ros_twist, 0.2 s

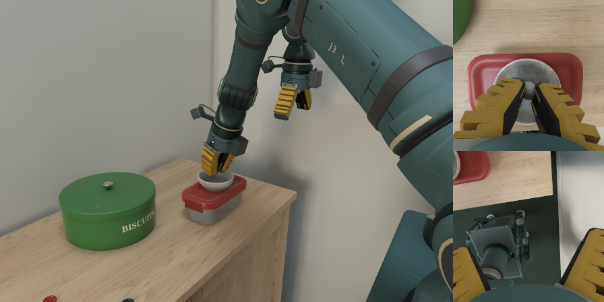R 465 -300 1033, 0 0 -100, 0 -100 0, 87. L 582 -148 916, 30 -5 -95, -17 -98 0, 8. Camera 130 497 1248, 51 -78 -35, -83 -56 3

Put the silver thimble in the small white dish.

right_twist: {linear: {x: 0.000, y: 0.000, z: 0.000}, angular: {x: 0.00, y: 0.00, z: 0.00}}
right_gripper: {position: 0.087}
left_twist: {linear: {x: 0.000, y: 0.001, z: -0.022}, angular: {x: 0.00, y: 0.00, z: 0.00}}
left_gripper: {position: 0.002}
